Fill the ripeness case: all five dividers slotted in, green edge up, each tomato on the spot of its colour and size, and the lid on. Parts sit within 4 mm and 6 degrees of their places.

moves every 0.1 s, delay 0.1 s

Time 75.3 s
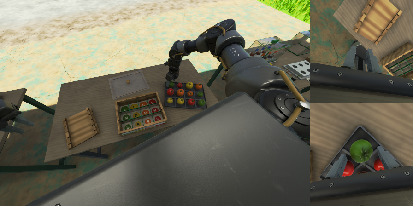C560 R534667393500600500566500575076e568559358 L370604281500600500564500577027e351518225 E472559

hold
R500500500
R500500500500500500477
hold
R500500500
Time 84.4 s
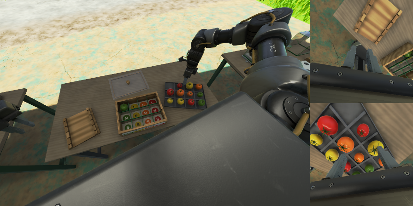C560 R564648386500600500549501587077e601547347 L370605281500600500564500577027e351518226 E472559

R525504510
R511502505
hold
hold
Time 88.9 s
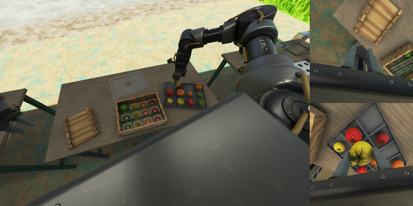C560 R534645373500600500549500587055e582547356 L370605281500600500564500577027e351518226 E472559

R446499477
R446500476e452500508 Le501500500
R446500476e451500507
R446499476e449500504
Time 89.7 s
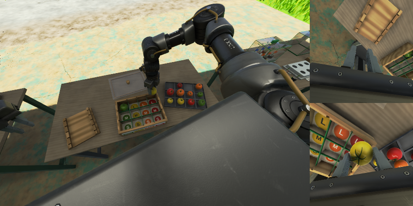C560 R493644356501600500549500587055e547548360 L370604281500600500564500577027e351517226 E472559

R448501477
R449503477
R453504479
R464504484
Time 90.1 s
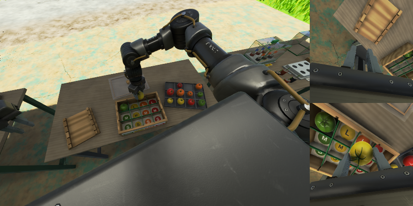C560 R469645346501600500549500587055e521551354 L370604281500600500564500577027e351517226 E472559

R477504490
R489503496
R497501499
hold
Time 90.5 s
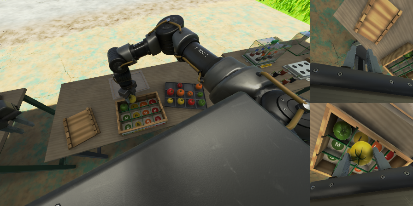C560 R461646342501600500549500587055e515553351 L370605281500600500564500577027e351517226 E472559

hold
hold
R500507500
R500517500
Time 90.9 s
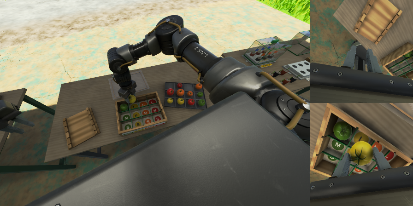C560 R460647342500600500549500587055e515553351 L370604281500600500564500577027e351517226 E472559

R500527500
R500531500
R501531500e496518496
R500529499
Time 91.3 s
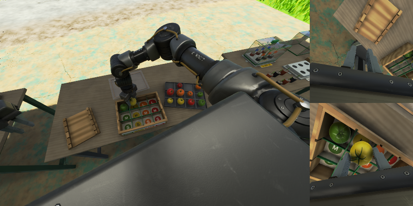C560 R460656342501600500549500587055e514559350 L370604281500600500564500577027e351517225 E472559

R500523499
R500516500500500501510
R501508500500500501505
hold
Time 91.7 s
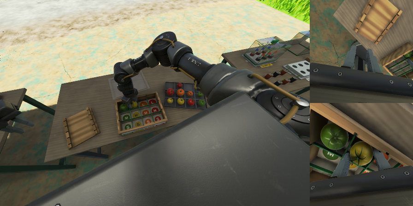C560 R460665342500600500549500587055e512565349 L370604281500600500564500577027e351517226 E472559

hold
R500501500
hold
hold
R500500500500500500500
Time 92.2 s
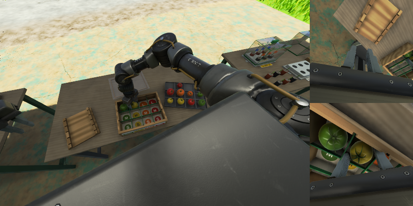C560 R460666342500600500549500587060e513566349 L370604281500600500564500577027e351517226 E472559

hold
hold
R500495500
R500489500
R500480501
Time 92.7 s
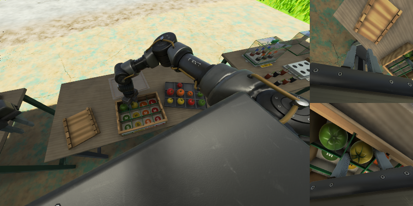C560 R460665342500600500549500587060e513565349 L370604281500600500564500577027e351517225 E472559

R502474501
R510466503
R521463507500501500516
R535470512
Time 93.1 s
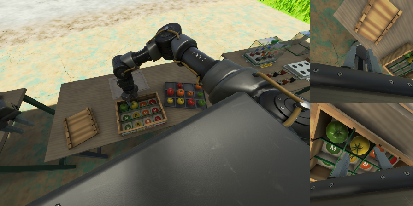C560 R464652344500600500549500587060e519556353 L370604281500600500564500577027e351517226 E472559

R545483515
R551493516499501499500
R553498517
R553500517500501500500e551495510
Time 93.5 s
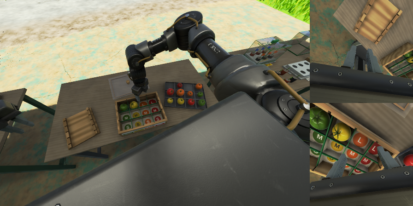C560 R481647349500600500550500586076e532552357 L370604281500600500564500577027e351517225 E472559

R552501517500501500500e550494507
R552500517500502500500
R553500518
R554500518
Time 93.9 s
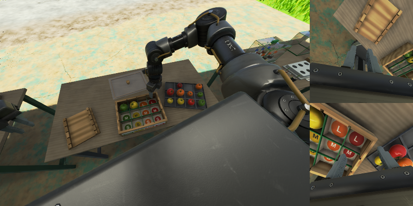C560 R505647356500600500552500585076e559550360 L370605281500600500564500577027e351517226 E472559

R552500517500501499500
R551500517
R552501517500501500500
R552501517500501500500
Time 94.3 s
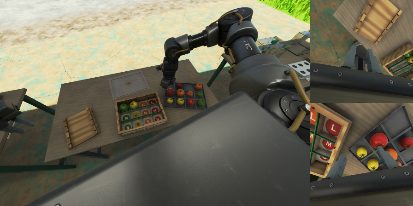C560 R526647363500600500553500585076e579549356 L370605281500600500564500577027e351517225 E472559

R552501517e543496486
R549502516500501500500e537497485
R544504515500501500500e533500486
R533505511500501500500e523501489
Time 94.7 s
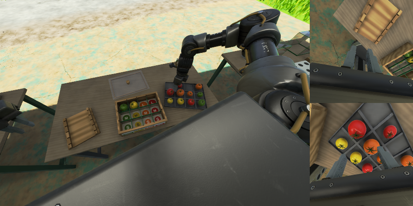C560 R546649369500600500554500584076e595549351 L370605281500600500564500577027e351517226 E472559

R522503507
R510501503
R503500501
R500500500
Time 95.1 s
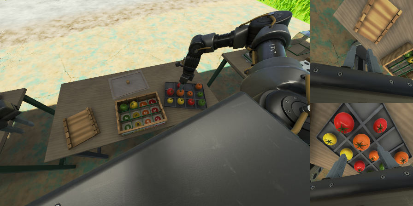C560 R552649371500600500555500584076e599549349 L370604281500600500564500577027e351517225 E472559

hold
hold
R500508500
R500516500
R500525500
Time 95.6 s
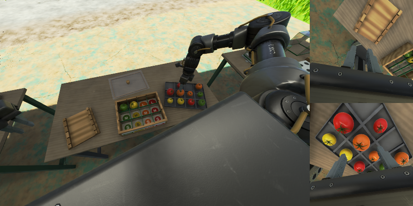C560 R552651371500600500555500584076e599549349 L370604281500600500564500577027e351517226 E472559

R500529500
R500532500
R500530500
R500525500
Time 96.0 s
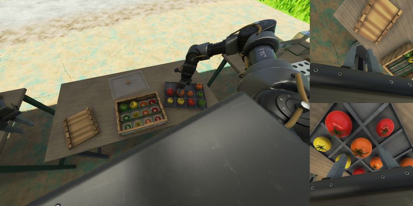C560 R552663371500600500555500584076e596555350 L370604281500600500564500577027e351517225 E472559

R501519500
R500510500
hold
hold
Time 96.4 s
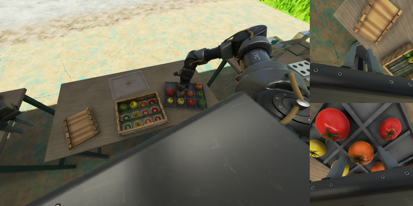C560 R552669371500600500555500584076e594560350 L370604281500600500564500577027e351517225 E472559

R500500500500500500477
hold
hold
hold
hold
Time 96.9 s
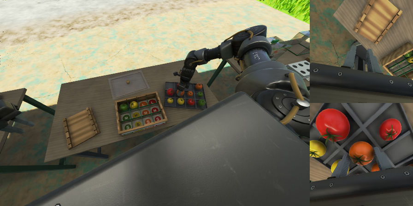C560 R552669371500600500555500584059e594560351 L370604281500600500564500577027e351517225 E472559

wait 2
R500499499500500500496
R500498500
R500494500
R500488500
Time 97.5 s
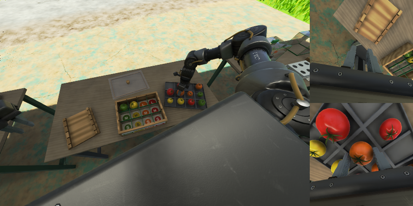C560 R552669371500600500555500584056e594560350 L370604281500600500564500577027e351517225 E472559

R500479500
R499470499
R494458498e504476500
R486451495500499499500
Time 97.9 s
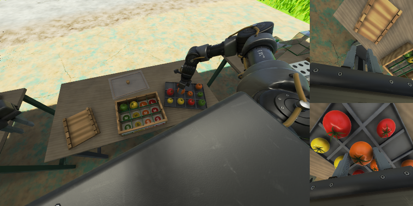C560 R552660371500600500555500584056e597553349 L370604281500600500564500577027e351517225 E472559

R471456490
R457469485
R447484482500499500500
R443494481500498500500e452497516
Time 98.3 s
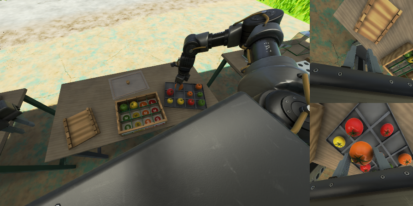C560 R539645367500600500554499584056e588547354 L369605281500600500564500577027e351518226 E472559

R443499480e448499515
R444499481499498500500e446499512
R442499479
R443500479500499501500
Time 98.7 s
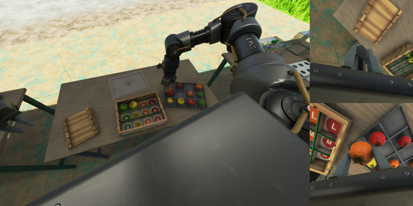C560 R516644359501600500552500586056e566547359 L370604281500600500564500577027e351517225 E472559

R442500480500499501500
R444501481500499500500
R445503481500498500500
R449505482
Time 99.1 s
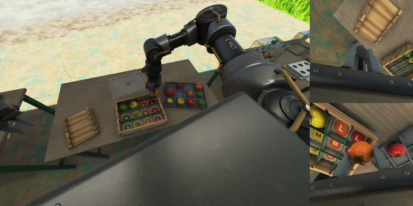C560 R495644353501600500551500586056e549548360 L370604281500600500564500577027e351517226 E472559

R462505486
R475504491
R488502496
hold
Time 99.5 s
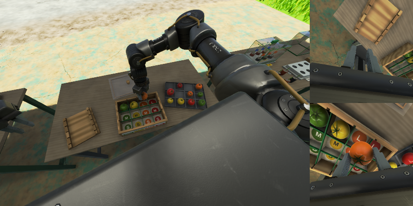C560 R479646347501600500549500587056e532552357 L370605281500600500564500577027e352517226 E472559

hold
hold
hold
R500508500e496502500
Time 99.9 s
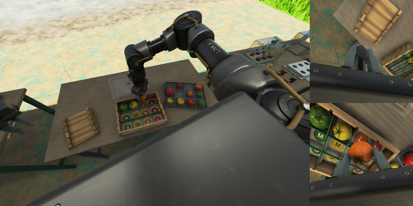C560 R478646347500600500549500587056e531552357 L370604281500600500564500577027e351517225 E472559

R499517500500499500500
R500526500
R500530500
R500532500
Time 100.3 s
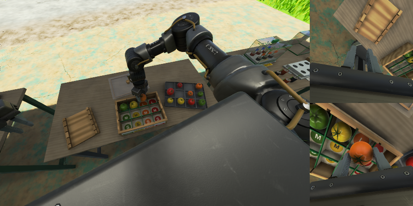C560 R478653347501600500549500587056e530556356 L370604281500600500564500577027e351517225 E472559

R500529499
R500523499
R500516500501500501510
R501508500501500500504
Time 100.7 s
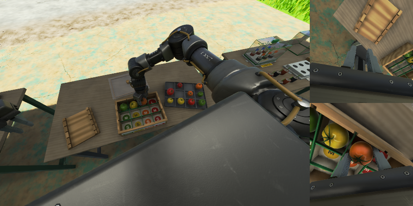C560 R478663347500600500549500587056e529562355 L370604281500600500564500577027e351517225 E472559

R501503500
hold
hold
hold
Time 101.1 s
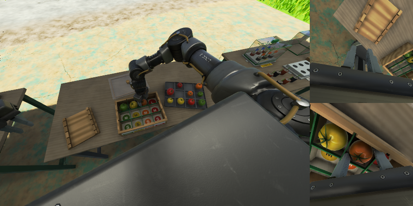C560 R478666347500600501549499587060e528564355 L370604281500600500564500577027e351517225 E472559

R500495500
R500489500
R500480500
R501473501
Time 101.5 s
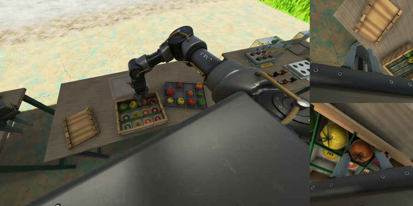C560 R478663347500600500549499587060e529563355 L370604281500600500564500577027e351517225 E472559

R508465504
R519463509499500500517
R532470516
R542482521
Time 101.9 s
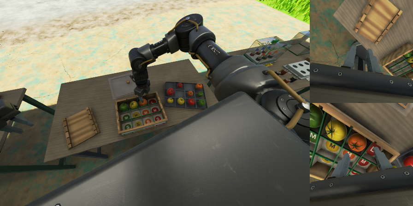C560 R485648350500600500549500587069e538552359 L370604281500600500564500577027e352517226 E472559

R547493523500500500500e546489506
R548498524e546490504
R547500524e546494502
R548501523
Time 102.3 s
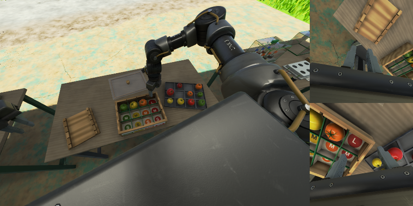C560 R501647358500600500549500587077e552549360 L369604281500600500564500577027e351517225 E472559

R548501524
R547501524
R545503523
R540504520
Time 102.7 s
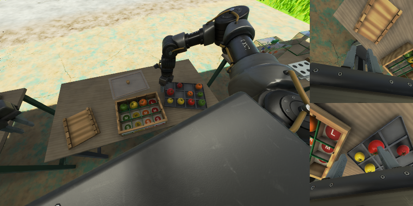C560 R520647368500600500549500587077e570549358 L370604281500600500564500577027e351517225 E472559

R530504515
R519503509
R509502505
hold
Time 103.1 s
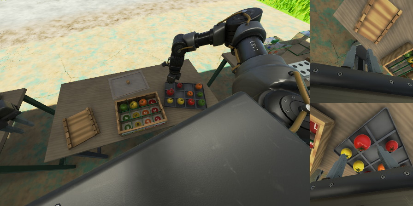C560 R531649373500600500549500587077e581549356 L370604281500600500564500577027e351517225 E472559

hold
hold
R500507499
R500515499
R501524499e495512501
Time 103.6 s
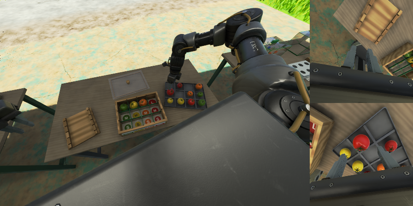C560 R531650373500600500549500587077e581550356 L370604281500600500564500577027e351517226 E472559

R500530500e493514501
R500532500
R500531499
R500525499
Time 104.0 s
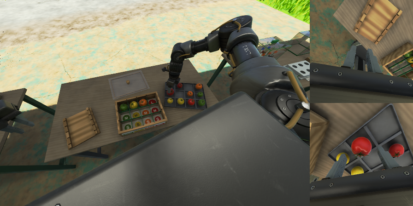C560 R532663373500600500549500587077e577558356 L370605281500600500564500577027e351517225 E472559

R500519500
hold
R500503500
hold
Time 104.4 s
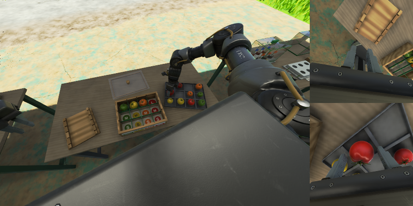C560 R532669373500600500549500587077e576561356 L370605281500600500564500577027e351517225 E472559

R500500500500500500477
hold
hold
hold
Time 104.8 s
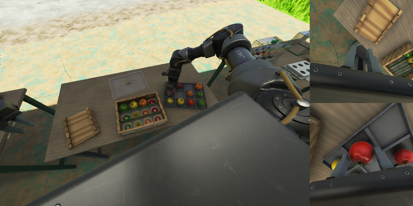C560 R532669373500600500549500587059e576561357 L370605281500600500564500577027e351517226 E472559

hold
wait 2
R500499499500500500496
hold
hold
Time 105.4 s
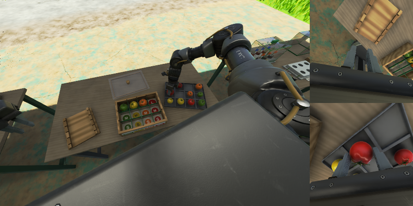C560 R532669373500600500549500587056e576561356 L370605281500600500564500577027e351517225 E472559

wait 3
R501494500
R501488500
R500479500
R499471499
